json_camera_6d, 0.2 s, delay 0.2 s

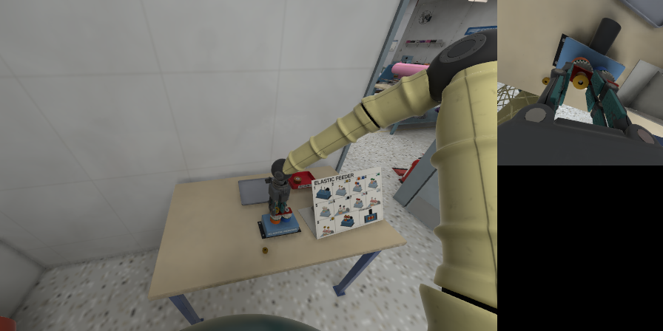R 133 203 787, 1 81 59, 94 -20 26, 34. Camera 785, 0 -81 -59
{"arm": {"position": [0.133, 0.203, 0.787], "rotation": [-0.328, -0.553, 0.766, 0.945, -0.197, 0.263], "gripper": 0.034}}

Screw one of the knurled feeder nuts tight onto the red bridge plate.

{"arm": {"position": [0.133, 0.203, 0.787], "rotation": [-0.931, -0.213, 0.298, 0.366, -0.550, 0.751], "gripper": 0.034}}
